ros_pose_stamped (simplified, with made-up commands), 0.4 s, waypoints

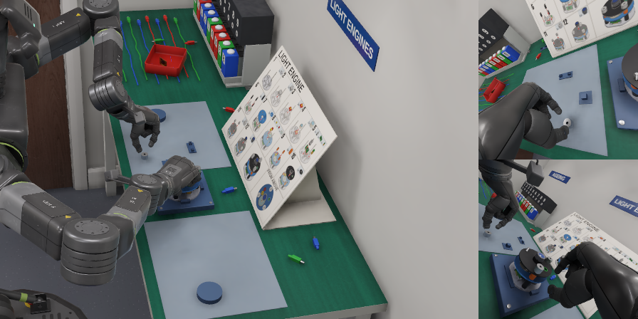R 465 -98 95, 35 40 -85, 56 63 53, 11, tips 15 28 124, 15 66 125, 7 44 74, -10 40 66, -21 39 60. L 414 135 44, 0 0 -100, -86 -51 0, 12, tips 15 -28 124, 15 -66 126, 6 -43 74, -10 -40 67, -21 -39 59. Base. Camera 163 -1469 1246, 24 76 -60, 97 -25 8
right_pose: {position: {x: 0.4649, y: -0.0977, z: 0.0953}, orientation: {x: 0.341, y: 0.899, z: 0.258, w: 0.096}}
right_gripper: {position: 0.0113}
right_thumb: {thumb_x: 0.0150, thumb_y: 0.0284, thumb_z: 0.1241}
right_index: {index_x: 0.0155, index_y: 0.0657, index_z: 0.1254}
right_middle: {middle_x: 0.0065, middle_y: 0.0436, middle_z: 0.0744}
right_ring: {ring_x: -0.0099, ring_y: 0.0405, ring_z: 0.0660}
right_little: {little_x: -0.0211, little_y: 0.0388, little_z: 0.0598}
left_pose: {position: {x: 0.4141, y: 0.1346, z: 0.0443}, orientation: {x: -0.868, y: 0.497, z: -0.001, w: 0.000}}
left_gripper: {position: 0.0120}
left_thumb: {thumb_x: 0.0148, thumb_y: -0.0278, thumb_z: 0.1241}
left_index: {index_x: 0.0151, index_y: -0.0662, index_z: 0.1259}
left_middle: {middle_x: 0.0065, middle_y: -0.0434, middle_z: 0.0739}
left_ring: {ring_x: -0.0100, ring_y: -0.0400, ring_z: 0.0666}
left_little: {little_x: -0.0209, little_y: -0.0391, little_z: 0.0592}
base: {forward: 0.0000, left: 0.0000, turn_left: 0.000}

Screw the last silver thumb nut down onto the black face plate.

right_pose: {position: {x: 0.4645, y: -0.0963, z: 0.0966}, orientation: {x: 0.342, y: 0.898, z: 0.258, w: 0.095}}
right_gripper: {position: 0.0117}
right_thumb: {thumb_x: 0.0155, thumb_y: 0.0288, thumb_z: 0.1241}
right_index: {index_x: 0.0153, index_y: 0.0655, index_z: 0.1254}
right_middle: {middle_x: 0.0057, middle_y: 0.0436, middle_z: 0.0746}
right_ring: {ring_x: -0.0100, ring_y: 0.0405, ring_z: 0.0659}
right_little: {little_x: -0.0208, little_y: 0.0387, little_z: 0.0598}
left_pose: {position: {x: 0.4139, y: 0.1346, z: 0.0444}, orientation: {x: -0.868, y: 0.497, z: -0.001, w: 0.000}}
left_thumb: {thumb_x: 0.0149, thumb_y: -0.0274, thumb_z: 0.1243}
left_index: {index_x: 0.0150, index_y: -0.0659, index_z: 0.1259}
left_middle: {middle_x: 0.0064, middle_y: -0.0436, middle_z: 0.0743}
left_ring: {ring_x: -0.0101, ring_y: -0.0402, ring_z: 0.0663}
left_little: {little_x: -0.0209, little_y: -0.0391, little_z: 0.0590}
base: {forward: 0.0000, left: -0.0001, turn_left: 0.000}
